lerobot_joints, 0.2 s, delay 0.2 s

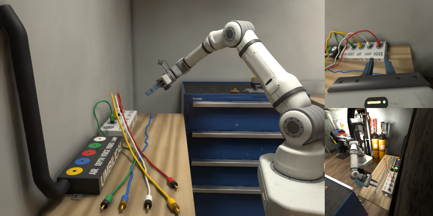R joints 42 40 79 64 62 -93, 681 -328 140, 70 43 -57, 39 -90 -19, 30. Torso joints 420. Camera 297 844 379, 25 -94 -25, -97 -26 0
{"j1.pos": 42.3, "j2.pos": 40.1, "j3.pos": 78.7, "j4.pos": 63.9, "j5.pos": 61.7, "j6.pos": -93.5, "grip.pos": 27, "t1.pos": 420.1}

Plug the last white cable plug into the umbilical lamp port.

{"j1.pos": 44.3, "j2.pos": 24.5, "j3.pos": 94.7, "j4.pos": 55.7, "j5.pos": 58.9, "j6.pos": -77.6, "grip.pos": 27, "t1.pos": 420.0}
